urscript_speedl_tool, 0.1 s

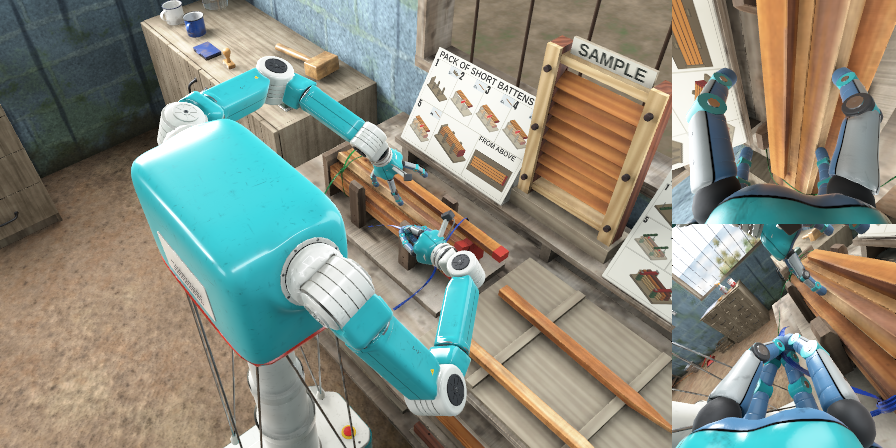R 109 1075 1025, -53 24 81, 27 96 -10, 0, tips 0 -4 125, 7 0 126, 0 4 127, -7 0 127. L 109 1092 1239, 39 87 30, -5 35 -94, 125, tips 0 69 123, 69 0 123, 0 -69 123, -70 0 123. Base. Camera 2093, -4 71 70, 100 6 0

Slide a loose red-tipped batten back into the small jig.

speedl(in_tool([0.000, 0.000, 0.000, 0.00, 0.00, 0.00]), a=5) # right
rq_move(255) # right
set_thumb([0.000, 0.000, 0.000]) # right
set_index([0.000, 0.000, 0.000]) # right
set_middle([0.000, 0.000, 0.000]) # right
set_ring([0.000, 0.000, 0.000]) # right
speedl(in_tool([0.010, -0.006, -0.010, 0.00, 0.00, 0.00]), a=5) # left
rq_move(35) # left
set_thumb([0.000, 0.000, 0.000]) # left
set_index([0.000, 0.000, 0.000]) # left
set_middle([0.000, 0.000, 0.000]) # left
set_ring([0.009, 0.000, 0.002]) # left
set_base([0.000, 0.000, 0.00])
